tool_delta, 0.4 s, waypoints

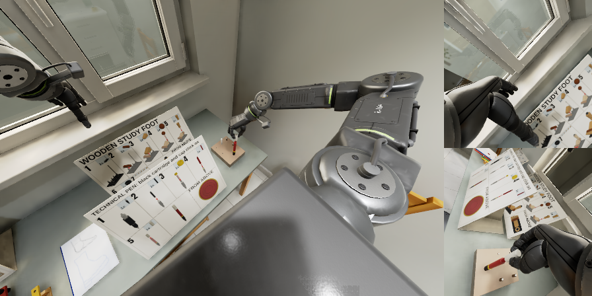R 64 519 425, 0 100 0, -100 0 -7, 6, tips 12 29 104, 20 48 105, 5 46 104, -8 36 47, -18 35 43. L -362 267 295, 0 100 0, 59 0 -81, 81, tips 13 10 103, 18 -89 104, 3 -90 105, -11 -90 102, -24 -88 86. Base. Head -36 55. Camera 709, 0 82 57, 100 0 0

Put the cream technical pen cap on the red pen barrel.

R499500516498503500494t502512496i498491497m500495498r500500500l500500500 L500500500 B500500500
